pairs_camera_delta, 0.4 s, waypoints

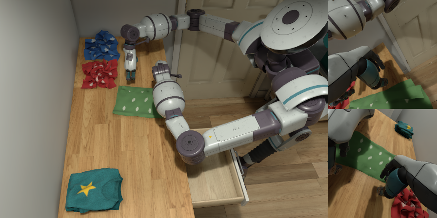R -184 -213 1584, -2 44 90, -13 89 -44, 34, tips 22 31 153, 30 85 154, 6 85 154. L -16 -193 1581, -7 43 90, 7 90 -43, 34, tips 22 -31 153, 30 -86 154, 6 -85 154. Base. Camera 2019, 5 -61 -79

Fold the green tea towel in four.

R: position x=-22 y=-3 z=-22 rotation rx=-8.3 ry=+11.0 rz=+19.9 grip=+4 thumb thumb_x=+0 thumb_y=-2 thumb_z=+0 index index_x=+0 index_y=+2 index_z=+0 middle middle_x=+0 middle_y=+2 middle_z=+0 | L: position x=-64 y=+47 z=-68 rotation rx=-6.2 ry=-11.5 rz=-20.0 grip=+4 thumb thumb_x=+0 thumb_y=+2 thumb_z=+0 index index_x=+0 index_y=-2 index_z=+0 middle middle_x=+0 middle_y=-2 middle_z=+0
